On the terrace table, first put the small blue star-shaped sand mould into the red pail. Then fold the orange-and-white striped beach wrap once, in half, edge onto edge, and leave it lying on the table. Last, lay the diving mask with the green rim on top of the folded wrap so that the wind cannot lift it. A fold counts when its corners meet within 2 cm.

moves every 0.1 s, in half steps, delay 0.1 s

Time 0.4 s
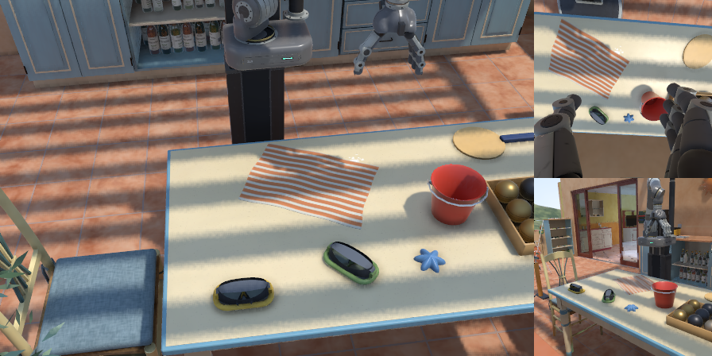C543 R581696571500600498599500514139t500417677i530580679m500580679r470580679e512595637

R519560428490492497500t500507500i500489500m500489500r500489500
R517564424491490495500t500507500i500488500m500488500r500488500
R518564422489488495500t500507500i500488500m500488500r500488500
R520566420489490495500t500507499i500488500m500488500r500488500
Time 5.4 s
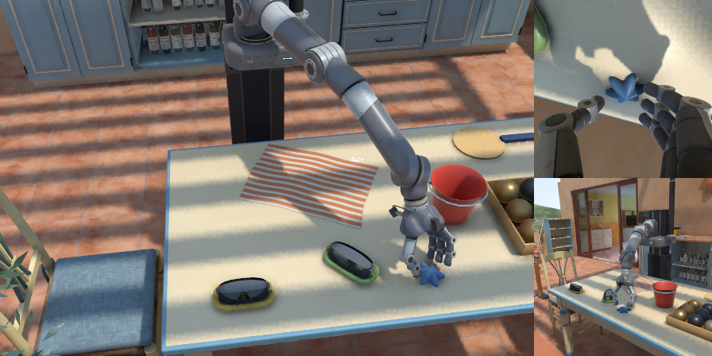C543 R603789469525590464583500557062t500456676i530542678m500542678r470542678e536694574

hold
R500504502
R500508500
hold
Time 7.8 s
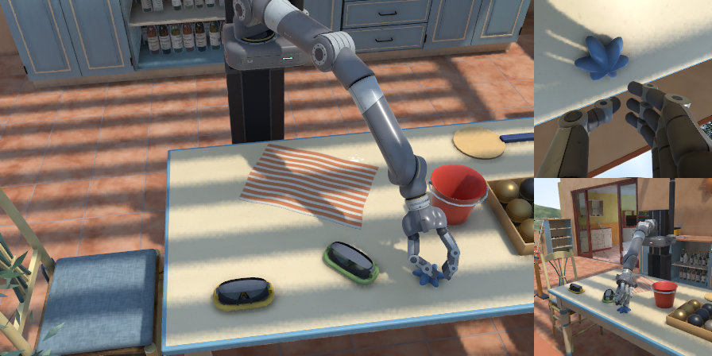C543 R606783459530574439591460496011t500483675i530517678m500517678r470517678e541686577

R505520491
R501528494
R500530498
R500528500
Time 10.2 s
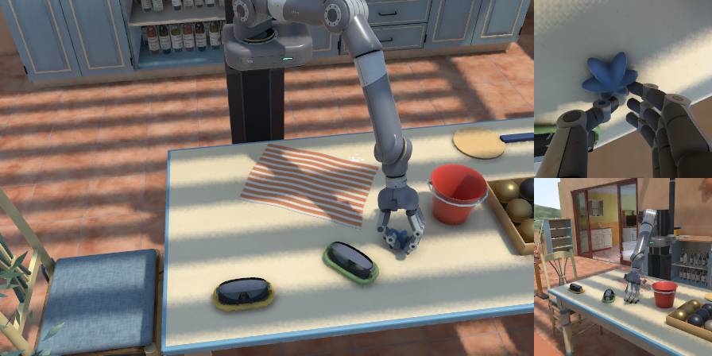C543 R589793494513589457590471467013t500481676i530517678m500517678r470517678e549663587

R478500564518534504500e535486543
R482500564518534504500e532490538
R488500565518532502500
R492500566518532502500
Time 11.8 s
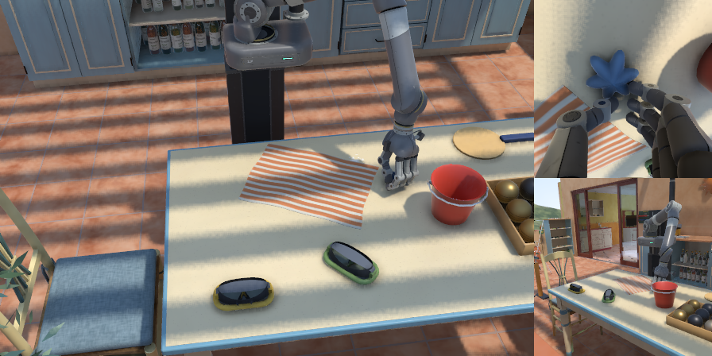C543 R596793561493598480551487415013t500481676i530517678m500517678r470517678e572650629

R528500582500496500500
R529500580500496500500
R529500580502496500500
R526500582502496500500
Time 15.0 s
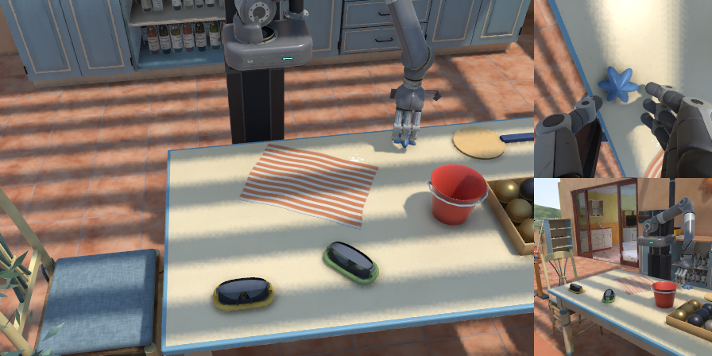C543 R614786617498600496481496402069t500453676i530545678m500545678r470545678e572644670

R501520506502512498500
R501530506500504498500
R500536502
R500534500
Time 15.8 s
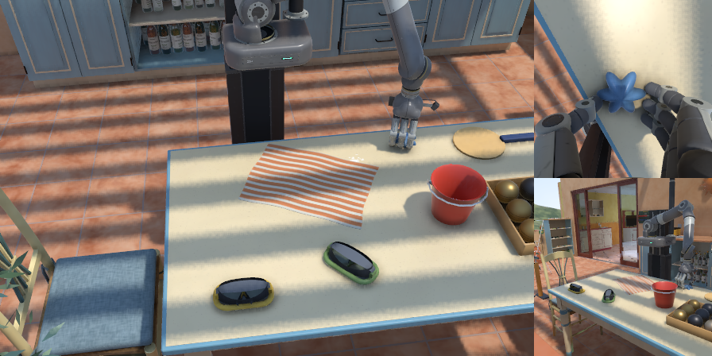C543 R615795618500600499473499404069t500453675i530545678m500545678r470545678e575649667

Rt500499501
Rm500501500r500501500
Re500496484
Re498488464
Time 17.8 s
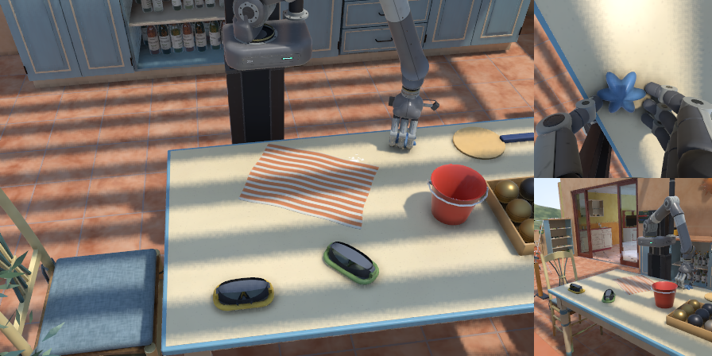C543 R615795618500600499473499404070t500453676i530546678m500546678r470546678e567640630

Re495510473
R498514502e495512473
Rt500496501e495514471
Re495516471
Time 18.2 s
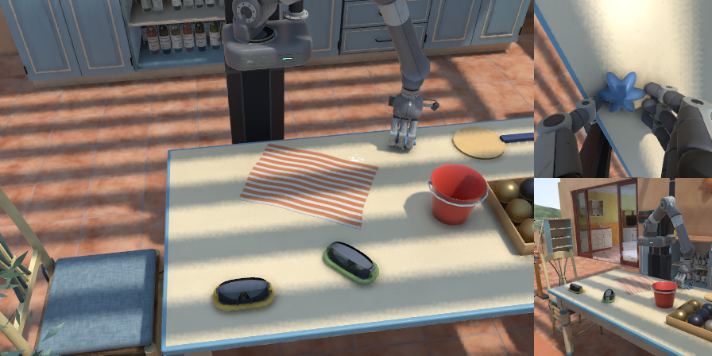C543 R615794618500600499473499404070t500453676i530546678m500546678r470546678e564641622

Re495516471
Rr500500501e494518469
R497508506496500502500
R498498516492500503500e509496521
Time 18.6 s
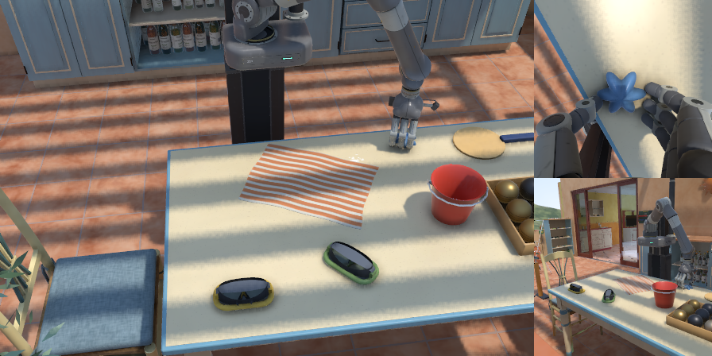C543 R615794618500600499473499404070t500453676i530546678m500546678r470546678e561643613

R502494531
R507496539494500501500r500499499
R511498540t500500499
R511498542t500502499
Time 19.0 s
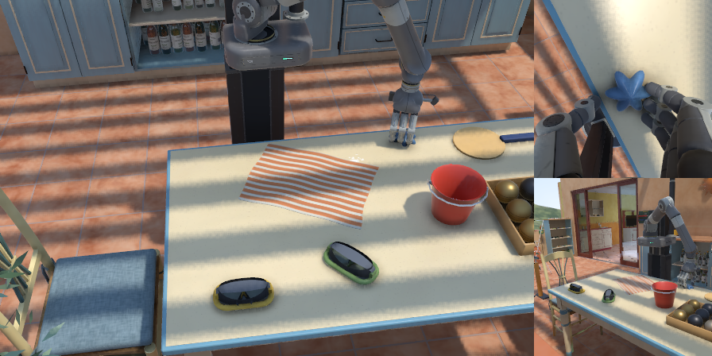C543 R616794625499600495472495404073t500450677i530546678m500546678r470546678e563642617

R511500540
R510500535
R508500531498500502500t500501500
R507502525496500502500
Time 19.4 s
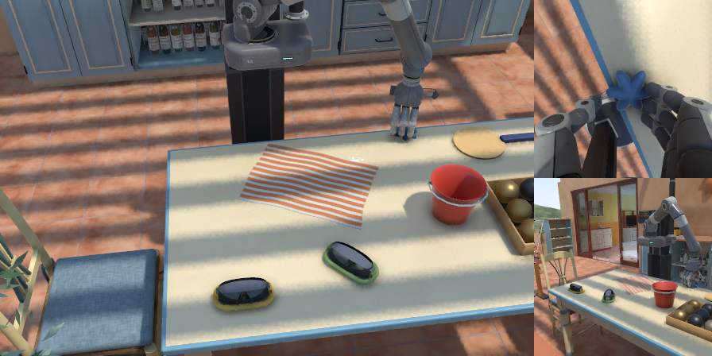C543 R618794633499600495472494404071t500451676i530546678m500546678r470545678e566642624

R508502519490500503500
R509500511481500506500
R511500507473498507500
R514502504469498508500
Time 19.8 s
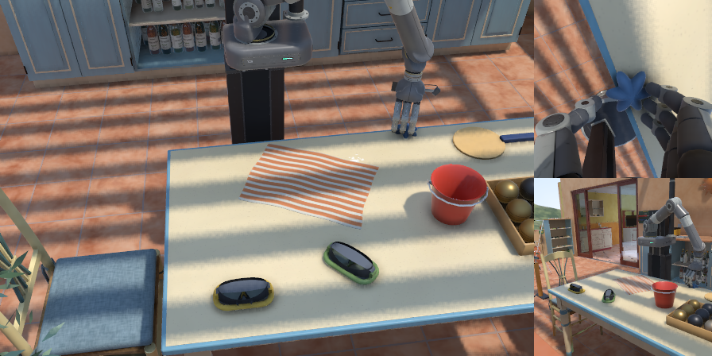C543 R620794636495599484473483405071t500452676i530546678m500546678r470545678e570643633

R512502501467500510500
R510504501465500510500
R508504501463500510500e521542579
R504506500463500510500e517548573
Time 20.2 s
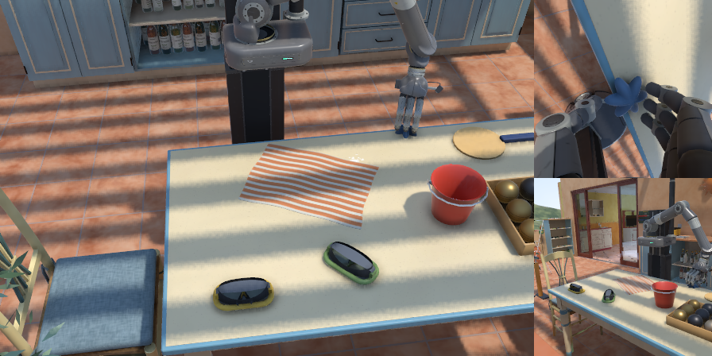C543 R622794636488591460475458412071t500452676i530546678m500546678r470545678e575648652

R500508496465500510500
R499510494465500510500
R498508496473498507500e508548547
R498504500486498502500e504524519
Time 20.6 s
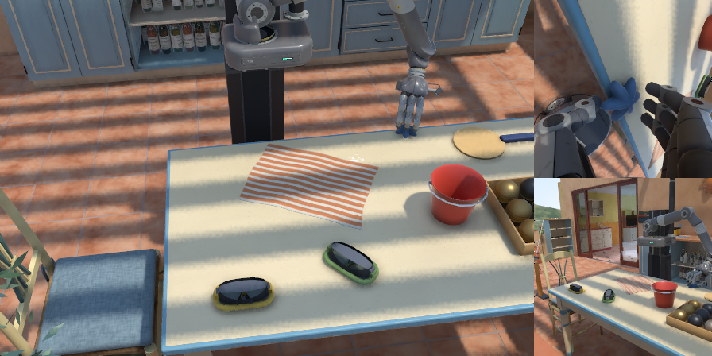C543 R623796635482577438479436426071t500452676i530546678m500546678r470545678e579660667

R498500498
hold
hold
Rt500505500i500495500m500495500r500495500
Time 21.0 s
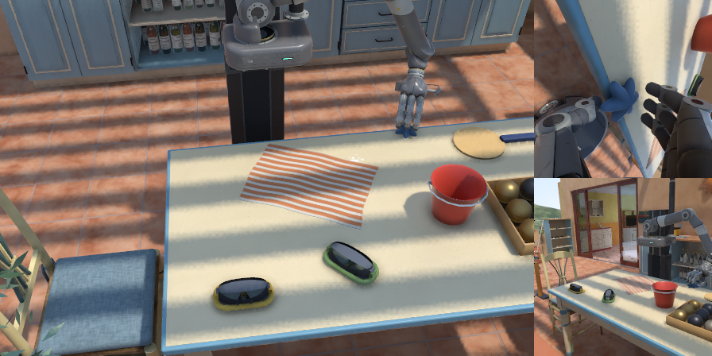C543 R623796635482574435480433429071t500452676i530546678m500546678r470545678e579663669

hold
Rt500505500i500495500m500495500r500495500
Rt500505500i500495500m500495500r500495500
Rt500505500i500495500m500495500r500495500
Rt500505500i500495500m500495500r500495500
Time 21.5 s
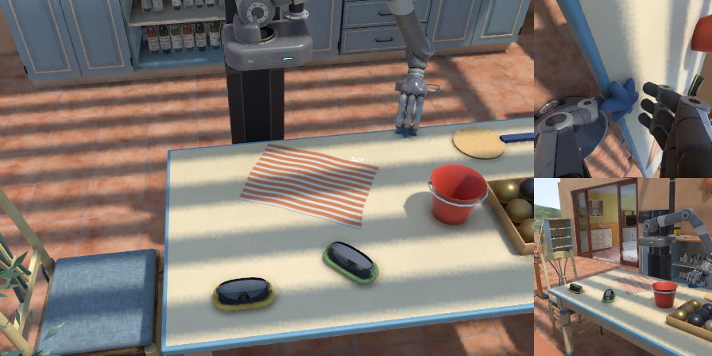C543 R623796635482574435480433429061t500457676i530540678m500541678r470540678e579663669

Rt500505500i500495500m500495500r500495500
Rt500506500i500495500m500495500r500495500
Rt500506500i500495500m500495500r500495500
Rt500501500i500495500m500499500r500495500
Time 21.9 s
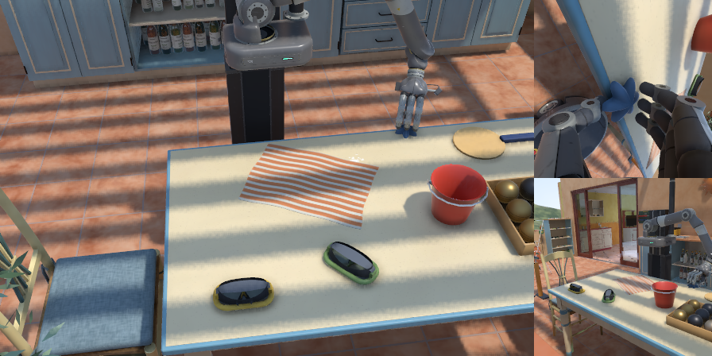C543 R623796635482574435480433429050t500462676i530535678m500535678r470534678e579663669

Ri500495500r500495500
Ri500495500r500495500
Ri500495500r500495500
Ri500495500r500495500
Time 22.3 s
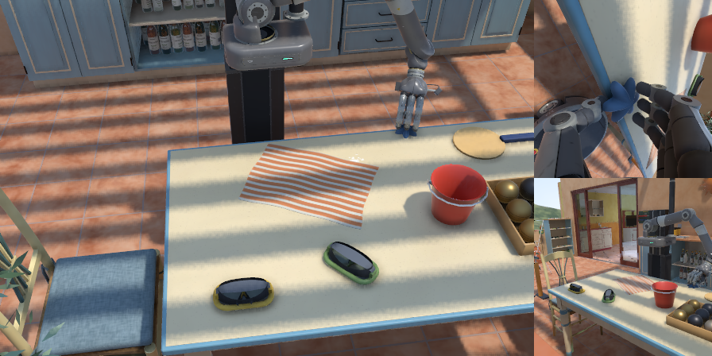C543 R623796635482574435480433429049t500462676i530529678m500535678r470528678e579663669

Ri500495500r500495500
Ri500495500r500495500
Ri500495500r500495500
Ri500495500r500495500
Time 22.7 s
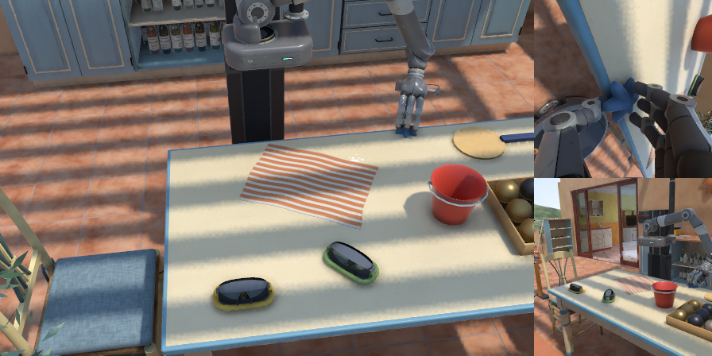C543 R623796635482574435480433429049t500462676i530523678m500535678r470523678e579663669

Ri500495500r500495500
Ri500495500r500495500
Ri500499500r500495500
Rr500495500
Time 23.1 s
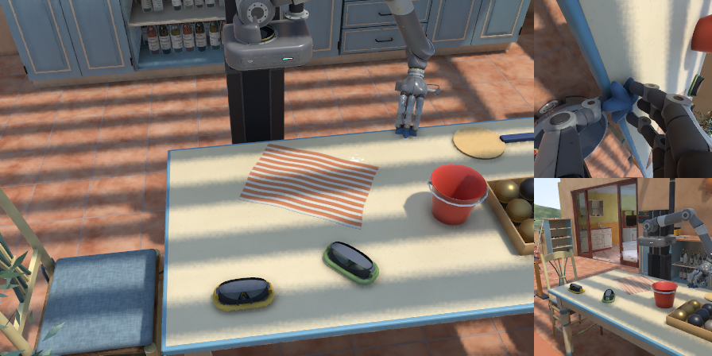C543 R623796635482574435480433429050t500462676i530518679m500535678r470516678e579663669

Rr500495500
Rt500511497i500493498m500495499r500495498
Rt500521494i500488496m500490498r500491496
Rt500525492i500486495m500488497r500489494
Rt500524492i500485494m500488497r500487494
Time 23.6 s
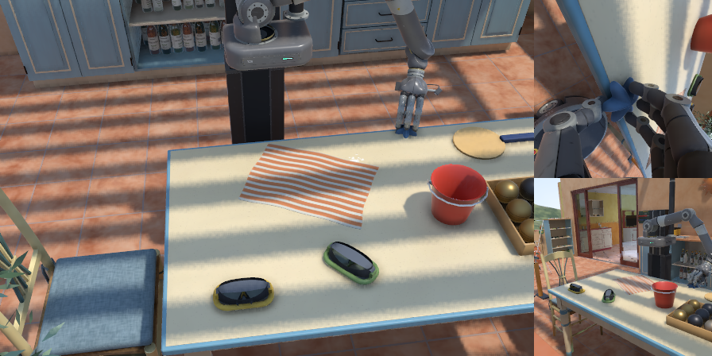C543 R623795635482574435480433429045t500465675i530518679m500533678r470515678e579663669

Rt500523492i500486494m500487497r500486494
Rt500519494
hold
hold
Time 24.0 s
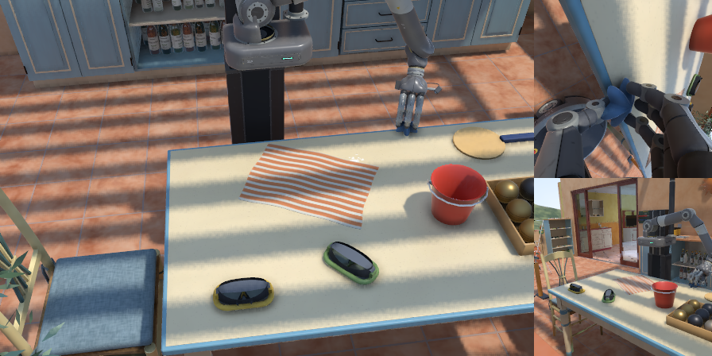C543 R623795636482574435480432429034t500472673i530513676m500529677r470512676e579663670

R499498494
R498486496
R498478496i500492498r500491497
R498476496t500519494i500491499m500490497r500490498
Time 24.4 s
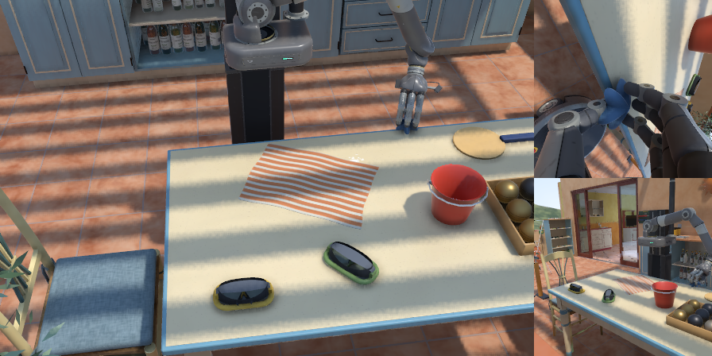C543 R623793636482574435480433429026t500475673i530508674m500524676r470507674e579661670

R499474494
R500474496502500500500t500517494i500488496m500490497r500488496
R500470480506496501500i500486495m500489497r500486495
R503466460510492501500t500512496i500489496m500492498r500489496
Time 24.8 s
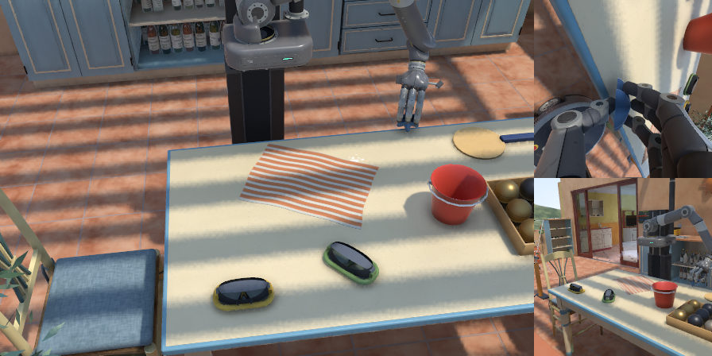C543 R623788635482575436480433428021t500479673i530508677m500522676r470506676e578656669

R506460436514488502500t500511497i500491497m500493499r500491497
R508452420516486502500r500491496
R509448412518484502500t500515495i500490496m500492498r500490495
R509448408518482502500t500518493i500489495m500491497r500488494
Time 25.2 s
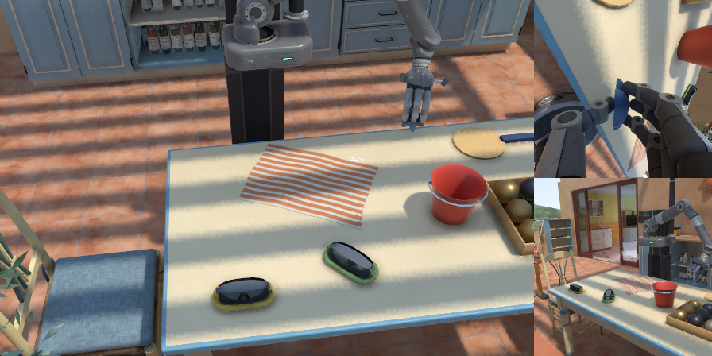C543 R624779622487580442487440421021t500477674i530507677m500521676r470505677e574645657

R509446406518482500500t500519492
R507446408520484500500
R507446408520484502500
R509448408518482502500
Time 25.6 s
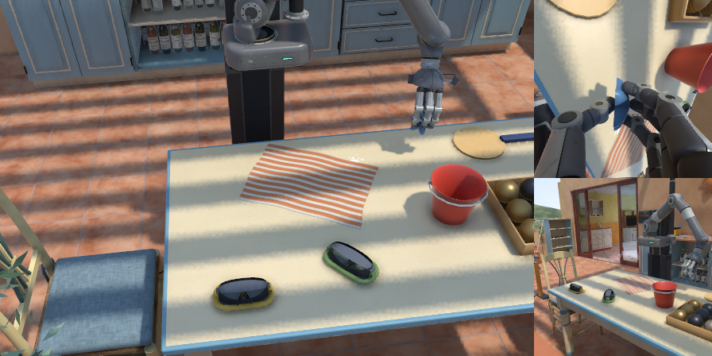C543 R626767602493588453499452412020t500478674i530507677m500521676r470505677e565633640

R511446409518482502500
R509446408518484502500
R510454404520482500500
R510462402520482500500
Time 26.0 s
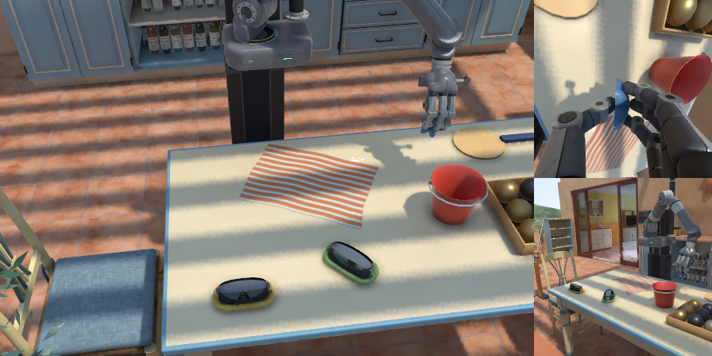C543 R628756582497593464512465407020t500478674i530507677m500521676r470505677e556628623

R510470404518484502500e471526420
R511482411518484502500e479538427
R509492410516484500500
R509500412516484500500t500516494
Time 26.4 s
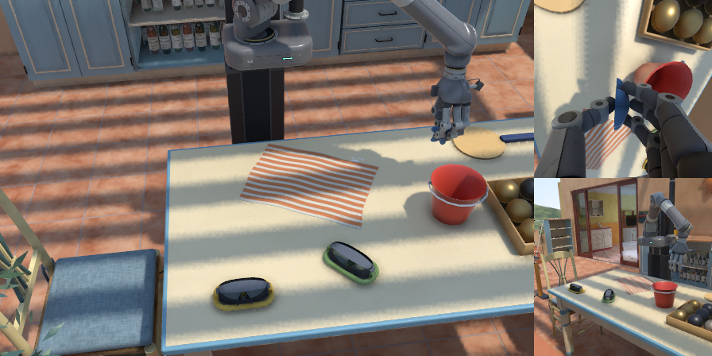C543 R630749562499598478524479405020t500478674i530507677m500521676r470505677e550633606

R511506413516484502500t500513495i500491496m500493497r500490495
R510510415514484502500t500511497i500492497m500494498r500491496
R509510429512488499500t500513496i500491496m500493498
R507506440510490499500t500513496m500494498
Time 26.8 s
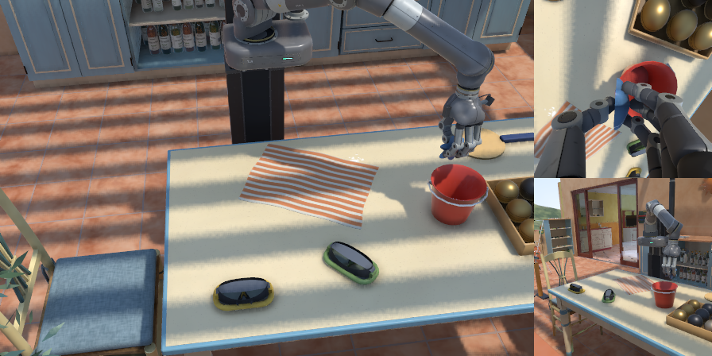C543 R632750542500600491536491407021t500477674i530507677m500521676r470505677e550649594

R507504446508490501500t500511496i500492496m500495498r500492496
R505506456506492501500
R506504470t500514495i500491496m500493498r500490496
R503500478502498500500r500490495
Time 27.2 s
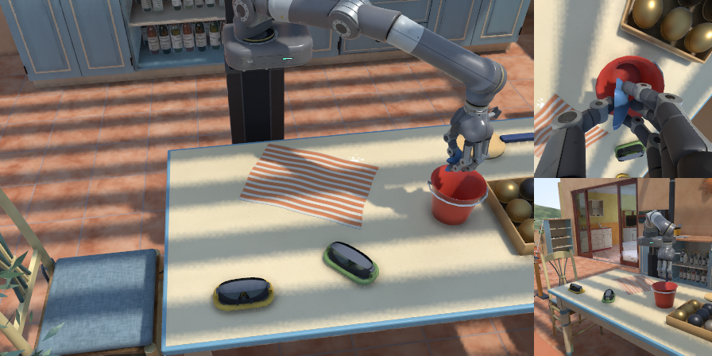C543 R634752531500600498542499409021t500477674i530506677m500521676r470505677e555669590

R502500486502496500500t500511496i500493497m500495498r500492496e521582513
Rt500514495i500491496m500494498r500491495e509542507
hold
Rt500511496i500493496m500495498r500492496
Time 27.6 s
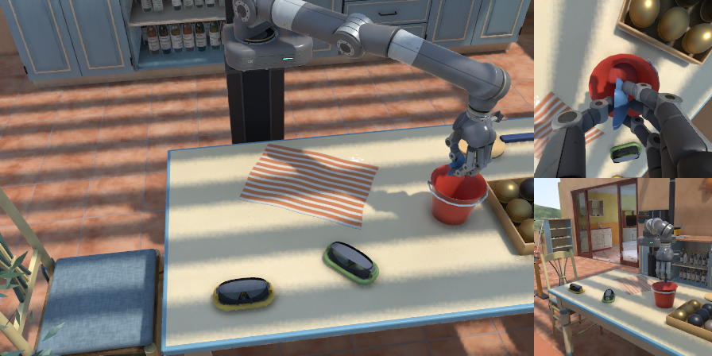C543 R634752528500600500544500410021t500477674i530506677m500521676r470504676e559683592

hold
R500506498e493488495
R500518500498500498500
R502530500497500496500
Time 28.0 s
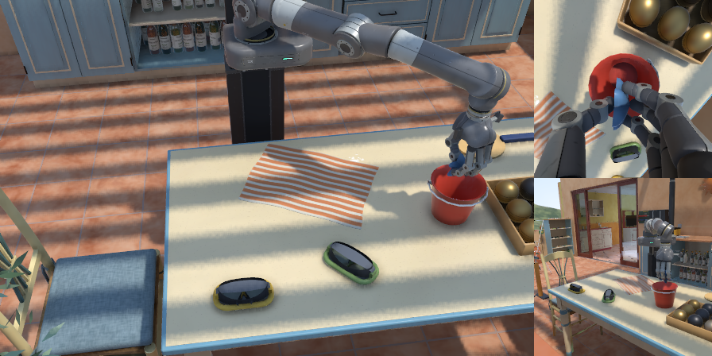C543 R634752528500600499544499410021t500477674i530507677m500521676r470504676e559682592

R506538501497500494500t500513496i500492497m500494498
R504542500497502496500t500515494i500490496m500493498r500490495
R504540500497500496500t500518493i500489495m500491497r500489494
R502534500t500519492i500488495r500488494
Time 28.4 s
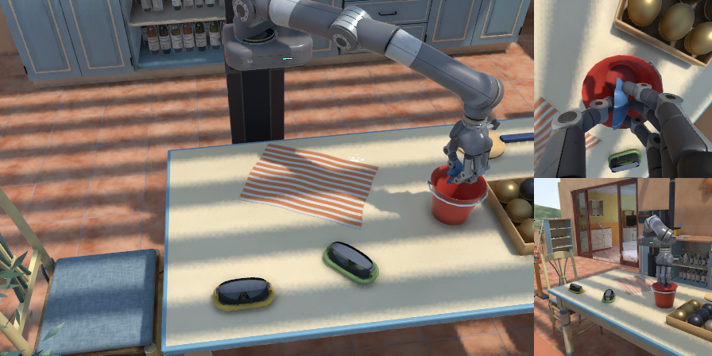C543 R635761528503600497544496410021t500477674i530507677m500521676r470504676e555676589

R500530498
R500530498t500516494i500490496m500492498r500490495
R500528500t500511497i500493497m500495499r500492497
R500524500
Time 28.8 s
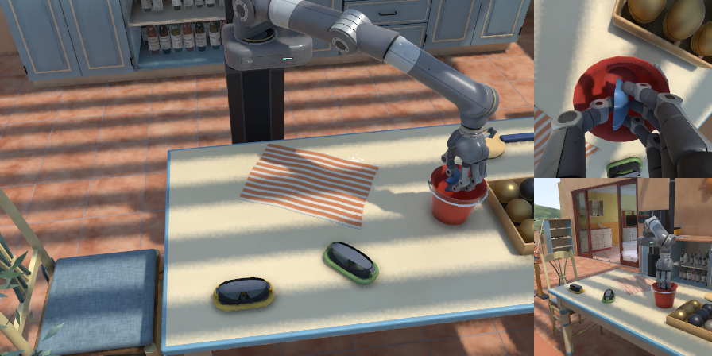C543 R635768528504600496544495410020t500477674i530506677m500521676r470504676e555678589

R500514500t500511496m500495498
Rr500492496
hold
hold
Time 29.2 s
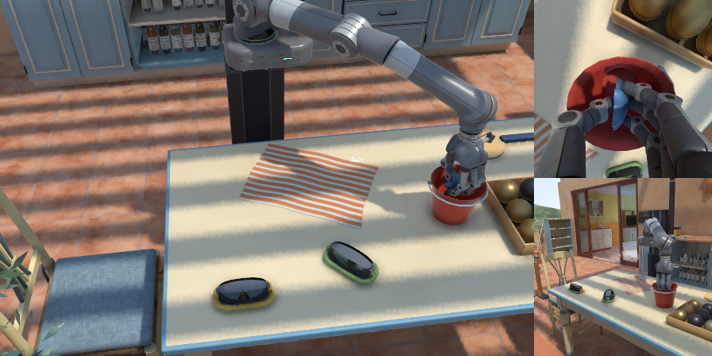C543 R635771528504600496544495410021t500476675i530506677m500521676r470504677e555681589

Rt500508497i500495498m500497499r500495497
Rt500502499i500499499m500499499r500499499
Rt500499500i500501500m500501500r500501500
Rt500498500i500502500m500502500r500502500
Rt500497500i500503500m500503500r500504500
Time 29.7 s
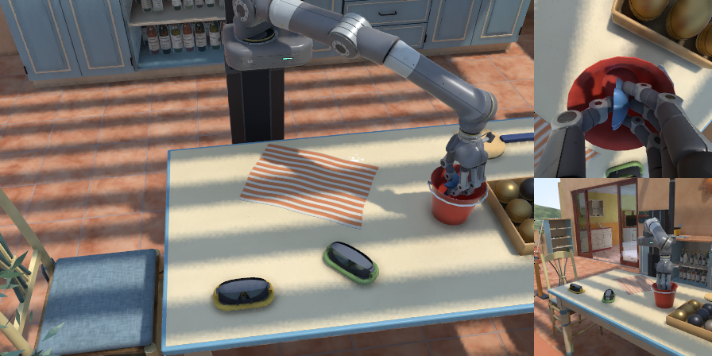C543 R635771528504600496544495410023t500475675i530507677m500522676r470505676e555681589

Rt500496500i500506500m500505500r500506500
Rt500489501i500518500m500509501r500518501
Rt500492501i500520501m500507502r500521502
Rt500496501i500515501m500503502
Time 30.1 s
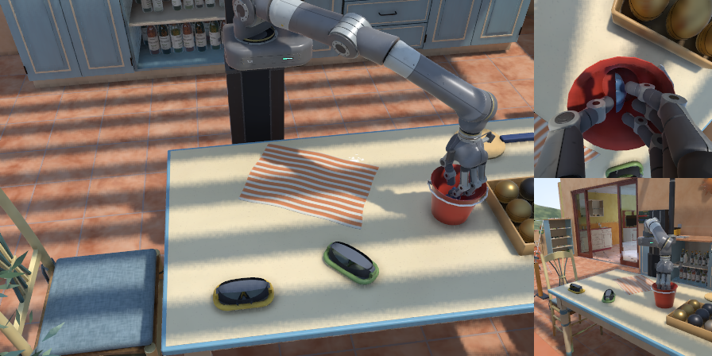C543 R635771528504600496544495410033t500471675i530514677m500527676r470512677e555681589

Rt500501501m500499501
hold
Rt500502500m500499500
Ri500501500
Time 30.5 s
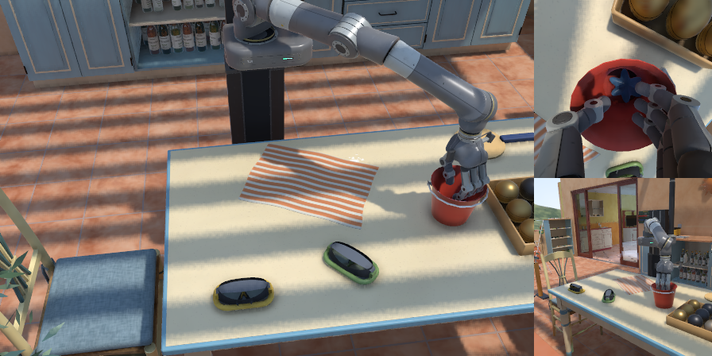C543 R635771528504600496544495410039t500467676i530529678m500529678r470529678e555681589

hold
hold
R498478502t500497500i500504500m500503500r500503500
R498456504
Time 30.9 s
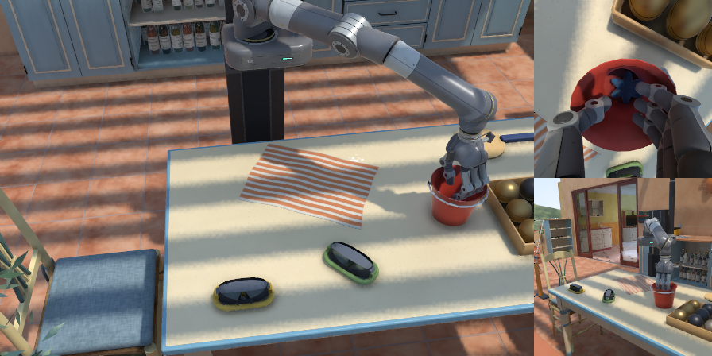C543 R635771528504600496544495410038t500468676i530529678m500529678r470529678e555681589

R498432504m500503500
R493424507t500499500i500501500
R476428511500498500500
R453444519500494502500
